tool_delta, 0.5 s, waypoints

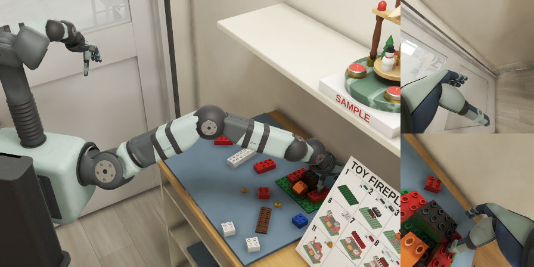R 334 1014 1057, 1 100 -1, 88 0 47, 72, tips 14 -2 105, 20 82 105, 5 82 105, -9 34 55. L -418 829 1498, 0 100 0, -28 0 -96, 81, tips 13 10 103, 18 -89 104, 3 -89 105, -11 -90 102. Base. Camera 1063, -3 61 80, 100 5 0

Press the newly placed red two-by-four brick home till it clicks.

R502501476500500502493t499499500i500490500m500490500r500500500 L500500500500500500500 B500500500
